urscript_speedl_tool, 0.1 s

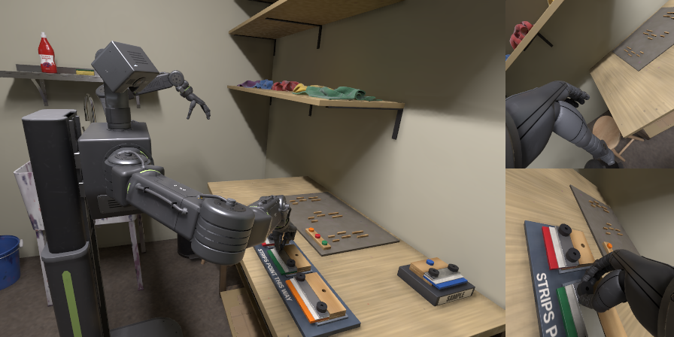R 116 504 754, 0 100 0, 53 0 85, 17, tips 8 24 104, 20 52 105, 6 55 105, -8 35 47, -18 35 43. L -254 187 1324, 0 100 0, -92 0 -39, 81, tips 13 10 103, 18 -89 104, 3 -90 105, -11 -90 102, -24 -88 86. Base. Camera 559, 2 31 95, 100 -6 0

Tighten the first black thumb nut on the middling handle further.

speedl(in_tool([0.000, 0.004, 0.001, 0.00, -0.04, 0.46]), a=5) # right
rq_move(248) # right
set_thumb([0.015, 0.010, -0.008]) # right
set_index([0.000, 0.000, 0.000]) # right
set_middle([0.000, 0.000, 0.000]) # right
set_ring([0.000, 0.000, 0.000]) # right
set_little([-0.005, 0.013, -0.001]) # right
speedl(in_tool([0.000, 0.000, 0.000, 0.00, 0.00, 0.00]), a=5) # left
rq_move(0) # left
set_thumb([0.000, 0.000, 0.000]) # left
set_index([0.000, 0.000, 0.000]) # left
set_middle([0.000, 0.000, 0.000]) # left
set_ring([0.000, 0.000, 0.000]) # left
set_little([0.000, 0.000, 0.000]) # left
set_base([0.000, 0.000, 0.00])
